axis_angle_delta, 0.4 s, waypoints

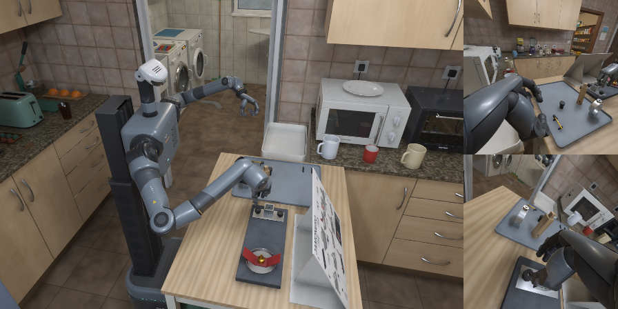R 541 -189 111, -3 2 -100, 31 95 1, 34, tips 17 22 123, 26 72 125, 6 72 125, -13 40 66. L 463 324 222, -1 -66 -75, -98 17 -13, 12, tips 17 -26 108, 26 -66 109, 6 -44 74, -13 -40 66. Base. Camera 551 -1178 1005, -10 82 -56, 99 12 0

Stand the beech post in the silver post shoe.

right position: 1.3 4.4 1.7; rotation: 0.43 0.50 -0.75 17.9; gripper: 5.0; thumb: 0.0 -0.8 0.0; index: 0.1 0.8 0.0; middle: 0.0 0.8 0.0; ring: 0.0 0.0 0.0
left position: 0.1 0.0 0.0; gripper: 1.2; thumb: 0.0 0.0 0.0; index: 0.0 0.0 0.0; middle: 0.0 0.0 0.0; ring: 0.0 0.0 -0.1
base: 0.0 0.0 0.0
